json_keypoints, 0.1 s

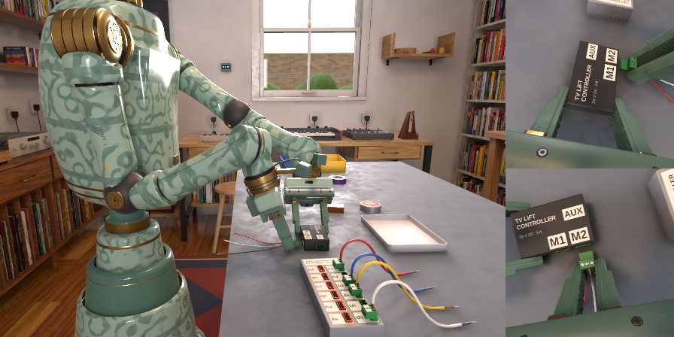R 448 -266 17, 37 0 -93, 1 -100 0, 15. L 504 -202 16, 1 -71 -70, -100 -2 0, 50. Camera 413 -907 308, -5 98 -21, 100 5 -1
{"right": {"points": [403.8, -266.7, 128.0, 448.3, -249.2, 16.6, 448.6, -283.7, 16.6]}, "left": {"points": [502.0, -116.8, 100.0, 468.9, -202.8, 15.6, 538.5, -201.5, 15.7]}}

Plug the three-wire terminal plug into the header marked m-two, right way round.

{"right": {"points": [409.1, -266.3, 128.0, 453.5, -255.5, 16.6, 453.8, -275.8, 16.6]}, "left": {"points": [501.7, -117.2, 99.0, 473.3, -202.9, 14.6, 532.8, -201.9, 14.5]}}
